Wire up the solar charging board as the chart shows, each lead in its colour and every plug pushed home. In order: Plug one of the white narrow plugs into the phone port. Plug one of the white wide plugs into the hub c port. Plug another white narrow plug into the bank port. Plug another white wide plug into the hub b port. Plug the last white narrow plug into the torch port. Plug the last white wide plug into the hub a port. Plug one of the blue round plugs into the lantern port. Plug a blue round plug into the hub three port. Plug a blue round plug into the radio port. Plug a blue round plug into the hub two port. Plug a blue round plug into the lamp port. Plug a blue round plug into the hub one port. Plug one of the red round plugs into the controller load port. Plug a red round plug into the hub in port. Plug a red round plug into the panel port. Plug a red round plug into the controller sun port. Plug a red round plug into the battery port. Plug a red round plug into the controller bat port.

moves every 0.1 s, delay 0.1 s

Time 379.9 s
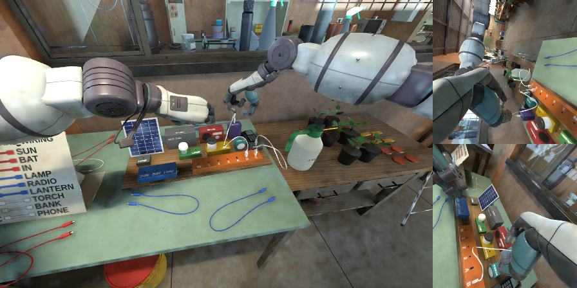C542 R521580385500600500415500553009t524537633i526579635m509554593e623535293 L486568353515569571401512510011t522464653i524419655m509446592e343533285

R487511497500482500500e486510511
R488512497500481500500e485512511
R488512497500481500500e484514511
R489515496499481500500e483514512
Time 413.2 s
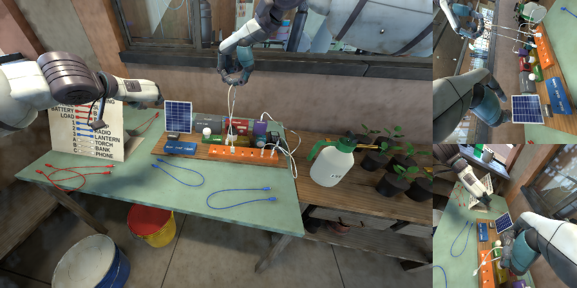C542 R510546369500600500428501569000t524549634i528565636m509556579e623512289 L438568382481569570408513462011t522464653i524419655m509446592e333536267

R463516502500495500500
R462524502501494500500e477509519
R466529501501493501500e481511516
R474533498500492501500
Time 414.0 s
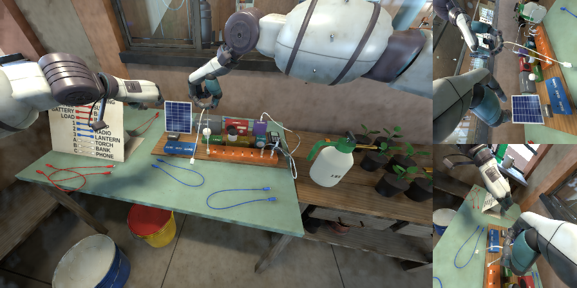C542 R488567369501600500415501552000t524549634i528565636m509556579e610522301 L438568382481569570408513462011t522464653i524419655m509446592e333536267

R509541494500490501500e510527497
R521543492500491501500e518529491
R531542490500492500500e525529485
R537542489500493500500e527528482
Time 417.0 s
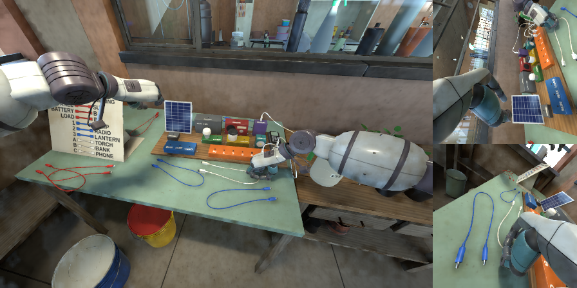C542 R545642352500600500404500528000t524546633i527570635m509554585e644563266 L438568382481569570408513462011t522464653i524419655m509446592e333536267

Rt500492500m500500506
R500499500
R500491500
R500481501
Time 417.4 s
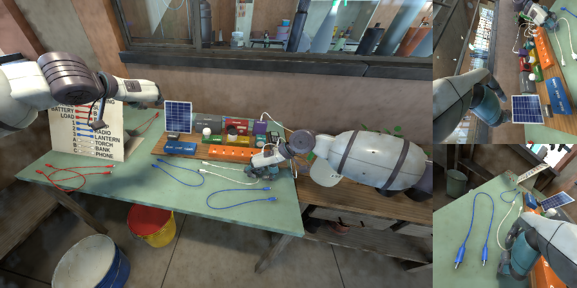C542 R545641352500600499404500528011t524536633i526580635m509554592e644563266 L438568382481569570408513462011t522464653i524419655m509446592e333536267

R500472501
R500469500
R500469500e504484499
R500473500
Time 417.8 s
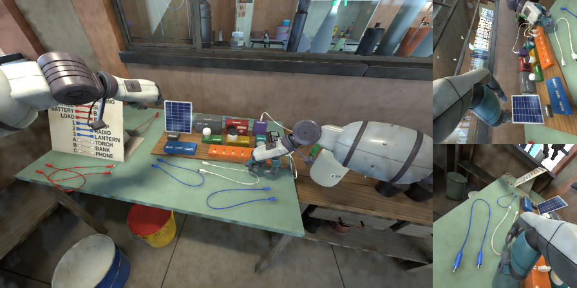C542 R545630352500600500404500528011t524536633i526580635m509554592e645559266 L438568382481569570408513462011t522464653i524419655m509446592e333536267

R500483500
hold
hold
hold
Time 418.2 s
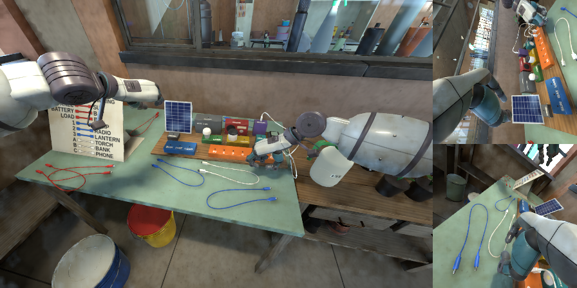C542 R545624352500600500404500528011t524536633i526580635m509554592e646555266 L438568382481569570408513462011t522464653i524419655m509446592e333536267

hold
hold
R501500500
hold
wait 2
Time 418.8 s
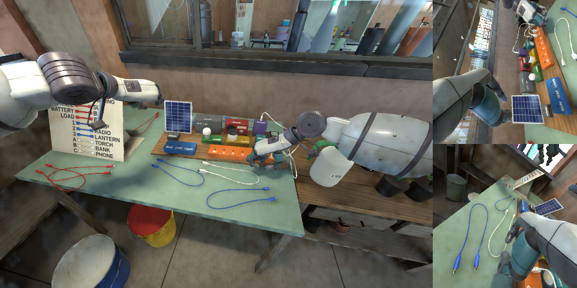C542 R545624352500600499404500528011t524536633i526580635m509554592e646555266 L438568382481569570408513462011t522464653i524419655m509446592e333536267

R498491500500505500500t500502500i500499500 L510500494500503500500
R497482500500510500500 L522500487500506500500
R496473499501514500500t500501500 L532500481500510500500
R495469498501516500500t500501500i500499500e506481494 L537499479500511500500
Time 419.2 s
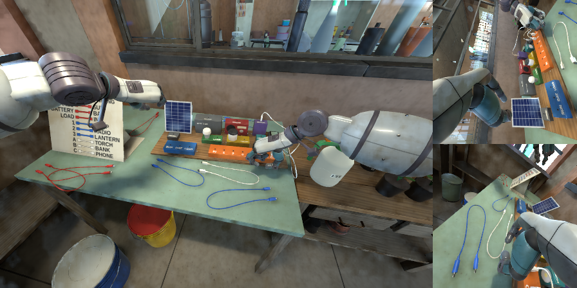C542 R544621352500600499406500534010t524537633i526580635m509554592e647554265 L442568379484569571407513466011t522464653i524419655m509446592e333536267

R495466498500518500500t500503499i500497499m500500497e506479494 L541499477500512500500
R495465499500519500500m500499496e504479496 L543500476500513500500
R494466499500519500500t500499500i500500501m500500501e503482497 L543501476500514500500
R493465499501518500500e502483499 L543500477500513500500
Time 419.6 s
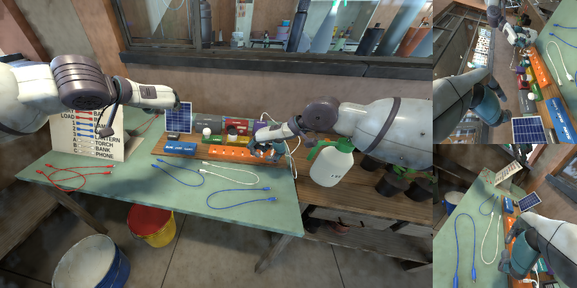C542 R542608352500600499417500556006t524539633i526577634m509554590e649546263 L458568370495569573403513482011t522464653i524419655m509446592e336536273

R493465498501518500500t500498501e501482500 L539500478500512500500e511496517
R492466497500519500500i500501500 L536500480499511500500
R489465498500519500500 L531498482500510500500
R485469496500519500500 L527501484499509500500
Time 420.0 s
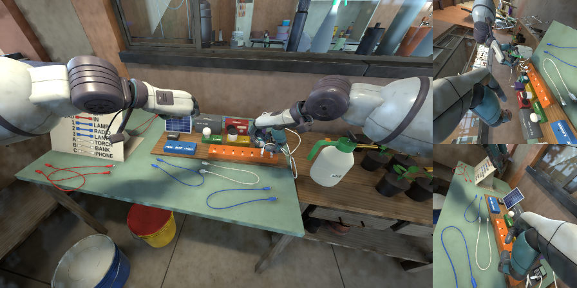C542 R540593351500600500435500576009t524537633i526579636m509554593e649538263 L475567361507568573401512499011t522464653i524419655m509446592e340534280

R479476495500519500500 L522501488500507500500
R474486494500519499500e485487522 L518500491500506499500
R475505494500518499500e481494525 L511500494
R479521495500518499500e483503523 L504500498
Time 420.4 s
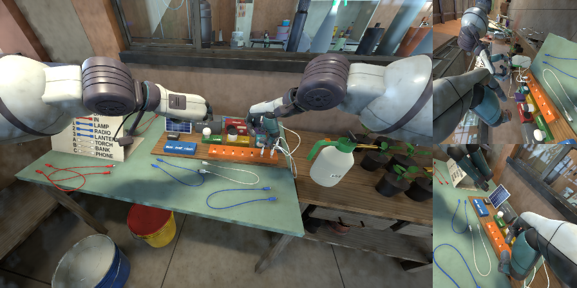C542 R532584349500600500458500591009t524537633i526579635m509554593e645533269 L485568355515568571401512509011t522464653i524419655m509446592e343533285

R486532496500519500500e485512520
R491534498501519500500
R494536498501519500500
R496536498500518499500
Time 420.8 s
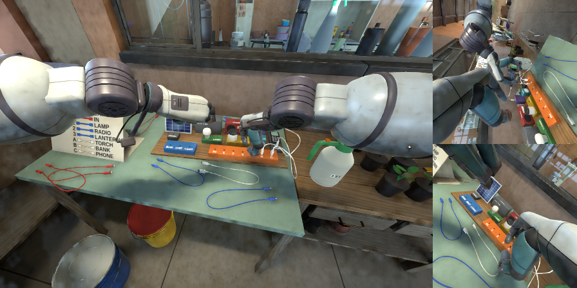C542 R526594348500600500483500599009t524537633i526579635m509554593e638537278 L487568354516568571401513510011t522464653i524419655m509446592e344533286

R497536499500518499500e484518517
R498535500500519499500e483517517
R498535499500518499500e482520516
R498534499500517499500e484522514
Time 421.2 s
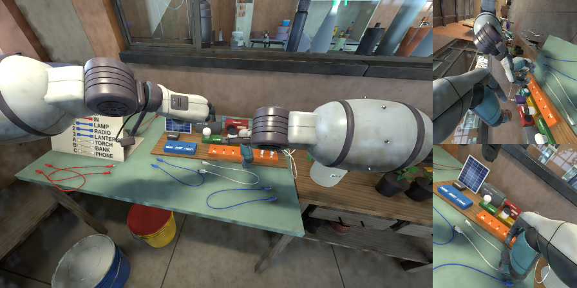C542 R524608347500600500510500600009t524537633i526579635m509554593e632545284 L486568354516568571401513510011t522464653i524419655m509446592e344533286

R499534499500514499500e484521512
R499534500501510500500e488520508
R499531500e493518503
R498528499500501500500e495516501
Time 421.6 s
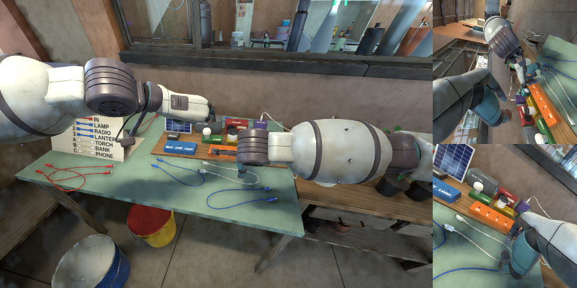C542 R524622347500600500529500596009t524537633i526579635m509554593e627553289 L486568354516568571401513510011t522464653i524419655m509446592e344533286

R499517499
hold
hold
hold
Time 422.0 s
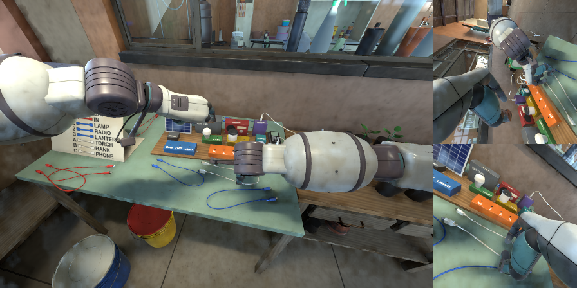C542 R523630347500600500530500595009t524537633i526579635m509554593e625558289 L486568354516568571401513510011t522464653i524419655m509446592e344533286

R499506500
R499512499501500499500
R498518498
R498519498e497509501
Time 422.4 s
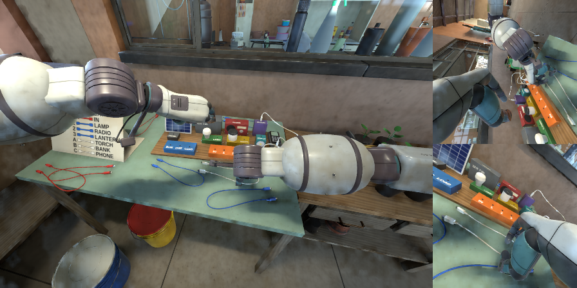C542 R523633347501600501530499595009t524537633i526579635m509554593e625559289 L486568354516568571401513510011t522464653i524419655m509446592e344533286

R498519499501500500500e497508501
R499517499
R499515499
R500512500
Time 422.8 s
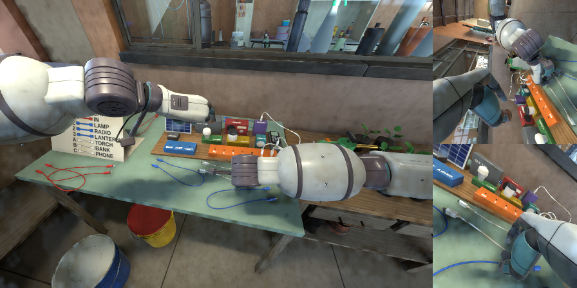C542 R522641346501600502530498595009t524537633i526579635m509554593e624563289 L486568354516568571401513510011t522464653i524419655m509446592e344533286

R500508501
R500506500
hold
R500502500
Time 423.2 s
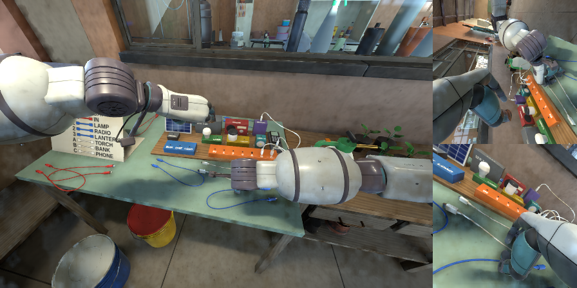C542 R522644347501600502530498595009t524537633i526579635m509554593e623565289 L486568354516568571401513510011t522464653i524419655m509446592e344533286

hold
R500501500
Rt500502500i500499501
R500504500t500505500i500496501
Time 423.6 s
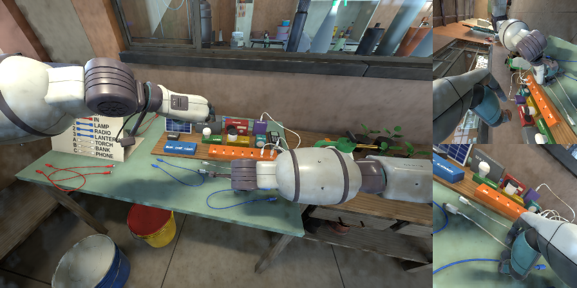C542 R522644347501600502530498595009t524537633i526579635m509554593e623566289 L486568354516568571401513510011t522464653i524419655m509446592e344533286

R500507500501500500500i500495500
Rt500504500i500495500
R500507499501499499500i500496501
Ri500496501
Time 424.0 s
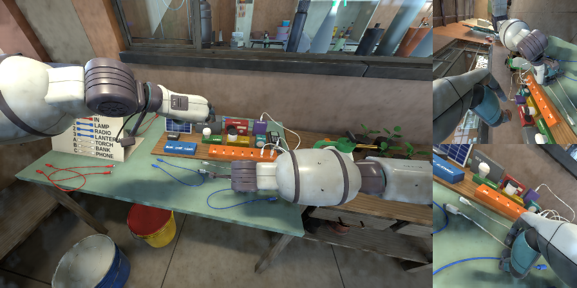C542 R522644347500600503530497595002t524542633i527574634m509554593e623566289 L486568355516568571401513510011t522464653i524419655m509446592e344534286

Rt500502501i500496501
Rt500503501i500496501
Ri501496501
Rt501504501i501496501
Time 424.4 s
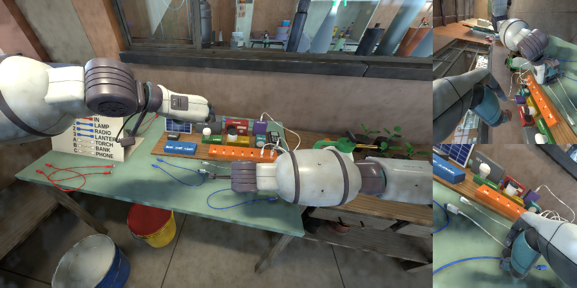C542 R522644347501600504530496595000t523543633i527569635m509554593e623566289 L486568355516568571401513510011t522464653i524419655m509446592e344534286

Ri500496501
Rt501504500i500496500
R501506500t501504500i500497500
R501505500i500497500
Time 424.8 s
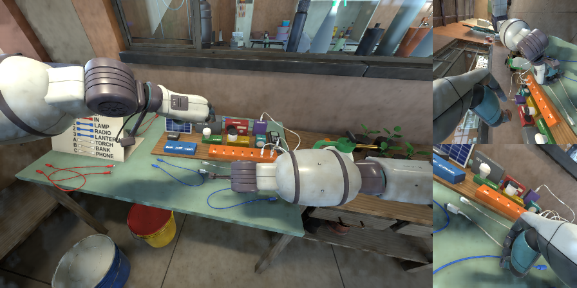C542 R522644347501600504530496595000t524546633i528564634m509554593e623566289 L486568354516568571401513510011t522464653i524419655m509446592e344534286

R501502500t501499500i500501501
R501500500t500502499i500498499m500500499e498497502
R501498500t501504498i501497498m500499496e500495502
R501495500
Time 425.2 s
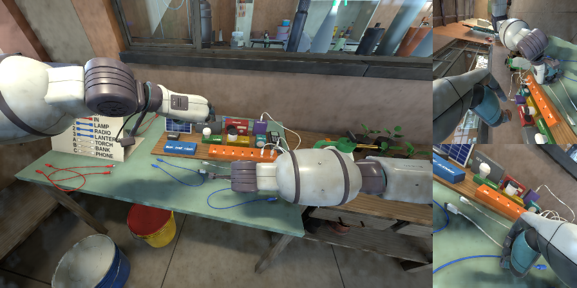C542 R522644347501600503530496595000t524546633i528564635m509554592e623566289 L486568354516568571401513510011t522464653i524419655m509446592e344533286

R500492500m500500496
R500487501i500497499m500500496
R500484501m500500496
R500480500m500500496
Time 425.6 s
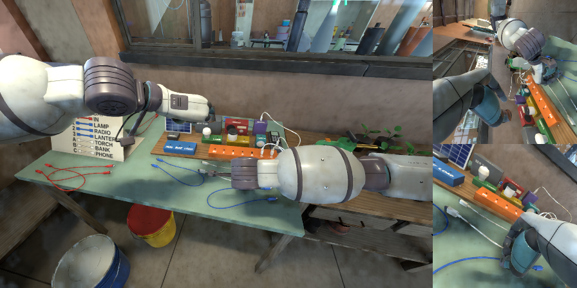C542 R522640347501600504530496595000t524547633i528563635m509554587e623564289 L486567354516568571401513510011t522464653i524419655m509446592e344533286

R500479499m500500496e500487502
R500485500m500500496
Rm500501497
Rm500501498
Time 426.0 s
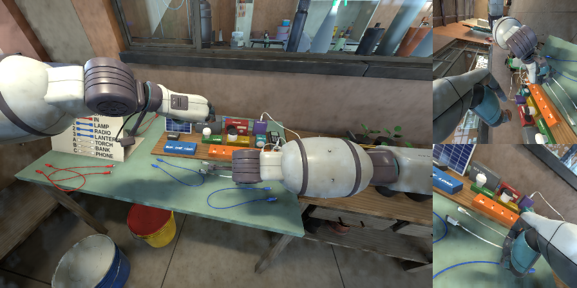C542 R522633347501600504530496595000t524546633i528563635m509554582e624560290 L486568354516568571401513510011t522464653i524419655m509446592e344533286

Rm500502498
hold
hold
R500486500
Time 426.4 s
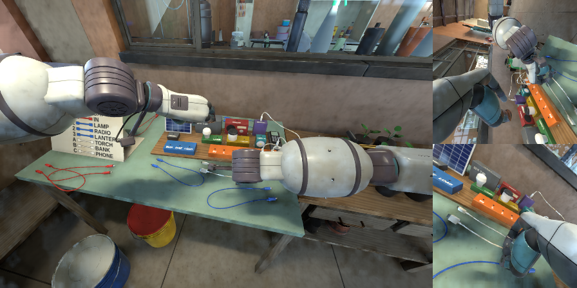C542 R522633347501600504530496595000t524546633i528563635m509556579e624560290 L486568354516568571401513510011t522464653i524419655m509446592e344533286

R500471501
R500456503e503476502
R501451502e503471502
R501445503501500500500e503469501
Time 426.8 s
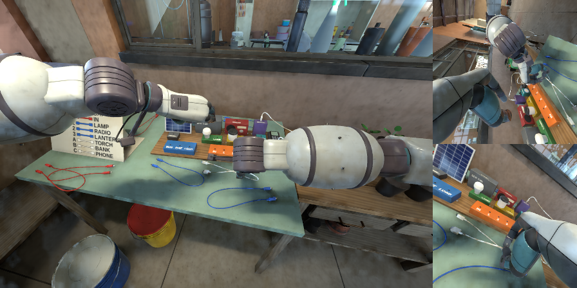C542 R522620347501600504530496595000t524546633i528563635m509556579e625555290 L486568354516568571401513510011t522464653i524419655m509446592e344533286

R501444503502499499500e504469500
R502444504503498499500e503470499
R502444506504498499500e503470498
R504444507504498499500e504471496
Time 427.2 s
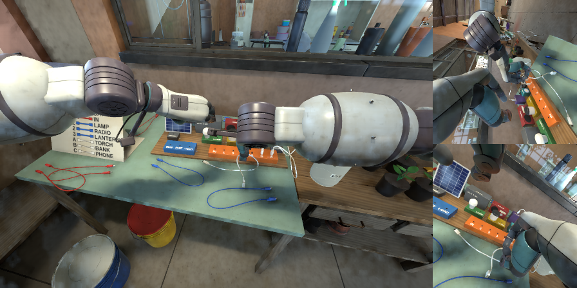C542 R523597349502600507528492596000t524546633i528563635m509556579e627542290 L486568354516568571401513510011t522464653i524419655m509446592e344533286

R504443508504498499500e505470495
R506445510504498499500e505473494
R507445511504498499500e505473493
R508445512503498499500e504474493
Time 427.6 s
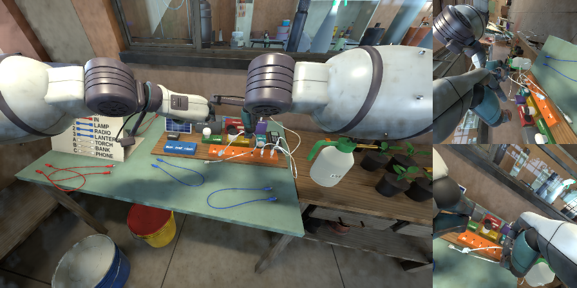C542 R525575352503599514525486596000t524546633i528563635m509556579e628530288 L486568354516568571401513510011t522464653i524419655m509446592e344533286

R508445513503498499500e504473492
R508446513504498499500e503474492
R508446514504498499500i501497498e504477492
R509446514504498499500e502479493
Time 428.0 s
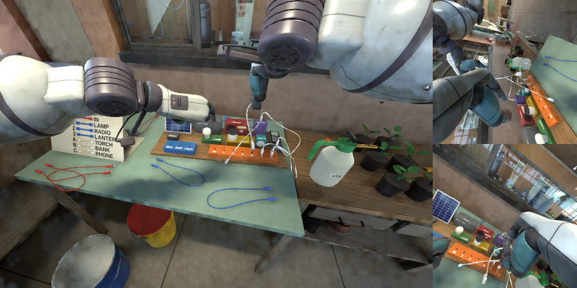C542 R529549358504598519521481596000t524546633i528563635m509556579e630517284 L486567354516568571401513510011t522464653i524419655m509446592e344533286

R510446515504498499500e501479493
R510447515505498499500e500479493
R509449514504498499500e499480494
R508451513504498500500e499481494
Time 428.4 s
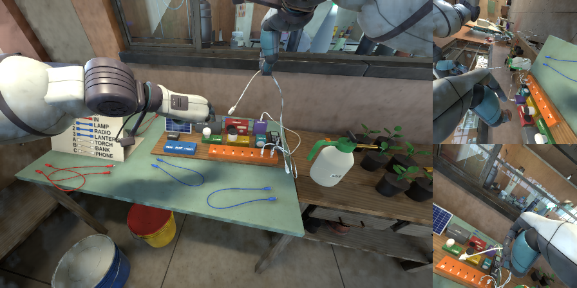C542 R532530364505597524518476595000t524546633i529563635m509556579e630511282 L486568354516568571401513510011t522464653i524419655m509446592e344533286

R508457512504498500500
R507463511504498499500
R506469509
R503482505
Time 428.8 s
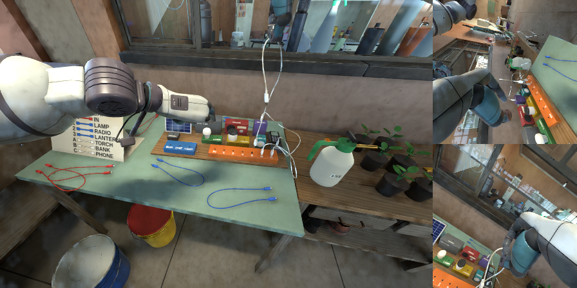C542 R535513369505596528515471594000t524546633i529563635m509556579e629505280 L486568354516568571401513510011t522464653i524419655m509446592e344533286

R501493502501500500500
hold
hold
hold
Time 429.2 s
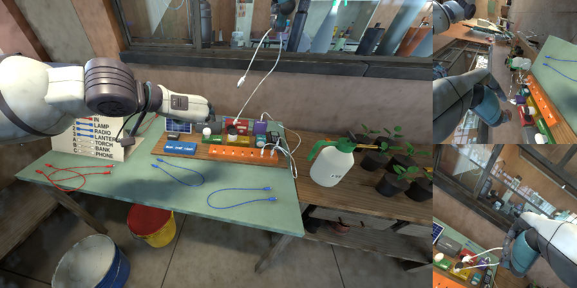C542 R536510369505595529515470594000t524546633i529563635m509556579e629503280 L486568354516568571401513510011t522464653i524419655m509446592e344533286

hold
R503500506
R506499513
R509499520e499500501
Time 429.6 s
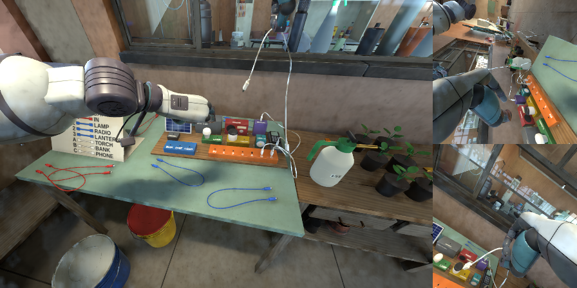C542 R537510371505595529515470594000t524546633i529563635m509556579e629503280 L486568354516568571401513510011t522464653i524419655m509446592e344533286

R510499523
R510499524
R510501524 L502501501
R512501527 L513502505500499500500
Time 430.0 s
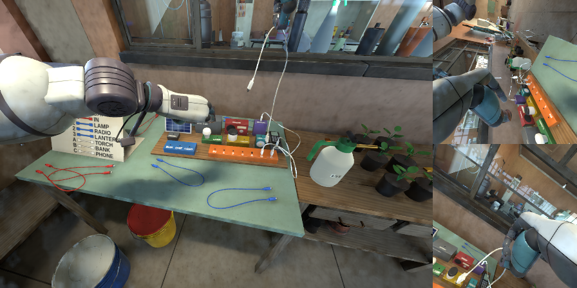C542 R541510380505596529515471594000t524546633i529563635m509556579e628504281 L486568354516568571401513510011t522464653i524419655m509446592e344533286

R515502530 L527504510500498500500
R516504533e497504505 L541507515500497501500e534500544
R516507534e497504505 L549509518500496501500e543501550
R514504530501499500500e496504505 L554509519500495500500e549505550
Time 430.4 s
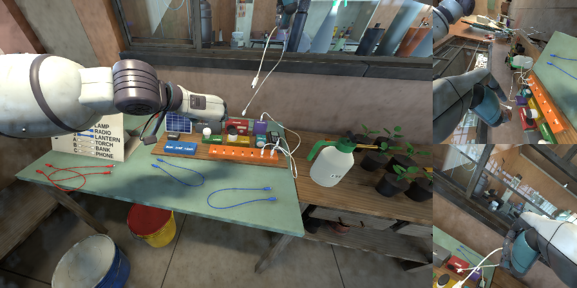C542 R547511392505596529515471594000t524546633i529563635m509556579e627506284 L498570359513569571401512507011t522464653i524419655m509446592e352534296

R511502525e496504505 L555508519500495500500e553508548
R509500520 L554508520500496500500e556510544
R508501517 L554508520501496500500e555509539
R506504513 L555509520501495500500e558509536
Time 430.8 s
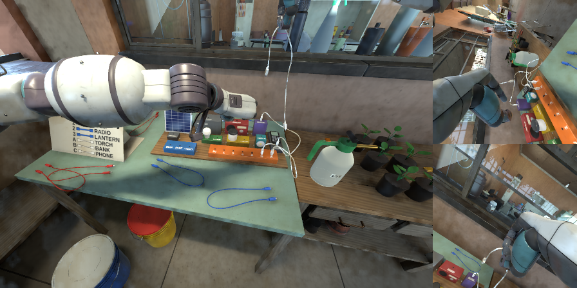C542 R551512402505596529515471595000t524546633i529563635m509556579e624507286 L520573367508570571401512500011t522464653i524419655m509446592e373536315

R504506510 L555508520501495500500e559508532
L554511522501496500500e557511527
R501502501 L550512526501496499500e555511522
L541516530501497499500e546512516
